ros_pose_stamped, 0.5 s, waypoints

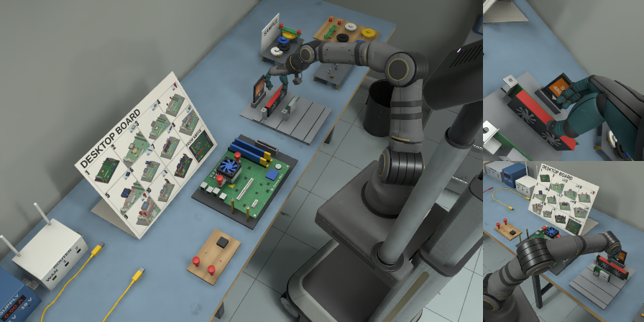R 577 -40 102, 0 0 -100, 95 32 0, 31, tips 13 18 104, 20 61 105, 6 62 105. Base. Camera -177 807 1157, 45 -41 -79, -67 -74 0
pose: {position: {x: 0.5766, y: -0.0400, z: 0.1025}, orientation: {x: -0.584, y: -0.812, z: 0.000, w: 0.002}}
gripper: {position: 0.0308}
thumb: {thumb_x: 0.0132, thumb_y: 0.0180, thumb_z: 0.1044}
index: {index_x: 0.0201, index_y: 0.0612, index_z: 0.1054}
middle: {middle_x: 0.0057, middle_y: 0.0616, middle_z: 0.1052}
base: {forward: 0.0000, left: 0.0000, turn_left: 0.000}

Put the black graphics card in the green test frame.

pose: {position: {x: 0.5791, y: -0.0438, z: 0.0734}, orientation: {x: -0.594, y: -0.804, z: 0.001, w: 0.000}}
thumb: {thumb_x: 0.0131, thumb_y: 0.0174, thumb_z: 0.1043}
index: {index_x: 0.0201, index_y: 0.0613, index_z: 0.1054}
middle: {middle_x: 0.0053, middle_y: 0.0621, middle_z: 0.1054}
base: {forward: 0.0000, left: 0.0001, turn_left: 0.000}
